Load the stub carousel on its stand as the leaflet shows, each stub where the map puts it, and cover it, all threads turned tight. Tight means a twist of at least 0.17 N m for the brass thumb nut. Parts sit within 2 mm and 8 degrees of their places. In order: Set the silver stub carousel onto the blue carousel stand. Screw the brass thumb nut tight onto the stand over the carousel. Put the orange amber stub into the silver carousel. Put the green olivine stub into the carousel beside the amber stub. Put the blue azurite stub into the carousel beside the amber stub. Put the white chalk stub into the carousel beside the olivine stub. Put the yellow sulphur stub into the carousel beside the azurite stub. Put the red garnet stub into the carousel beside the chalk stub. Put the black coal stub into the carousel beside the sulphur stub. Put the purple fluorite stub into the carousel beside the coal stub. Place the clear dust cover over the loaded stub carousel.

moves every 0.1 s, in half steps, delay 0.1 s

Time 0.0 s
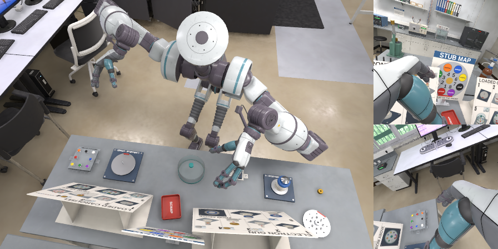C554 R398692454491565425414533539119t521486652i530630654m506630655e380668584 L524699349427568490494508599119t521513652i530370654m506370654e646743397

hold
R500496500 L500496500
R500486502e505484505 L500486502e493496497
R500474502e507468507 L500474502e490488498
R500462502e509454509 L500462502e490476500
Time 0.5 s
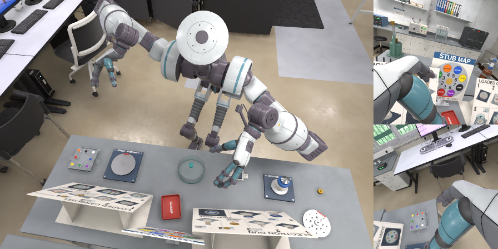C554 R398690454491565425414533539119t521486652i530630654m506630655e380667584 L524697349427568490494508599119t521513652i530370654m506370654e645743396

R500454502e511446508 L500452502e487468496
R502444502498500500500e514442510 L502442502498500500500e485462492
R500446500e513444508 L500446500e487462494
R500454500e511448506 L500454500e490462498
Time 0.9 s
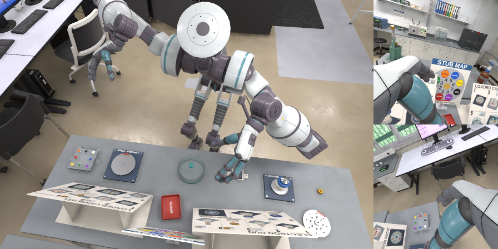C554 R398679454491565424414534539119t521486652i530630654m506630655e383656586 L524686349427567490494509599119t521513652i530370654m506370654e642736395

R500458500e509450505 L500458498e492464499
R500456500e507450505 L500456500e494462499
R500456500e507450505 L500456500e494460501
R500456500e507450505 L500456500e494460501
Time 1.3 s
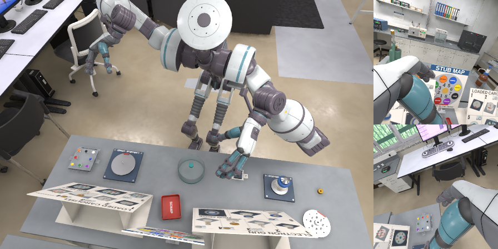C554 R398668454491565424414534539119t521486652i530630654m506630655e385642587 L524676349427567489494509599119t521513652i530370654m506370654e640726395

R500456500e509450505 L500456500e494460501
R500456500e509450505 L500456500e494462501
R500458500e509450505 L500458500e494462501
R500460502e507450507 L500460500e496464503
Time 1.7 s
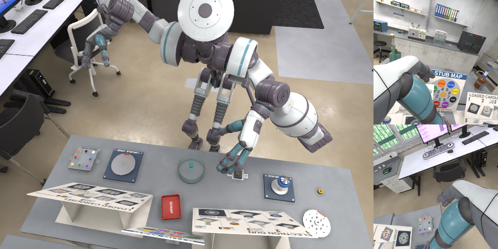C554 R398660454491565424414534539119t521486652i530630654m506630655e387634588 L524667349427567490494509599119t521513652i530370654m506370654e639720395

R500458502e509448507 L500458500e497462505
R500456500e511444504 L500454500e494460503
R500458498e511444504 L500460500e494462503
R500466498e509446503 L500468498e495468507
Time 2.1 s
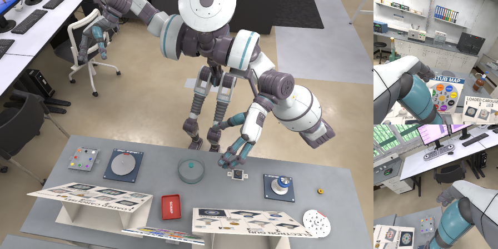C554 R398651455491565424414534539119t521486652i530630654m506630655e389623589 L524658349427567490494509599119t521513652i530370654m506370654e638712395

R500476498e505450503 L500478498e500472512
R498490498502500500500e504466499 L498492498502500500500e499486508
R498502498 L498504498e496500503
hold
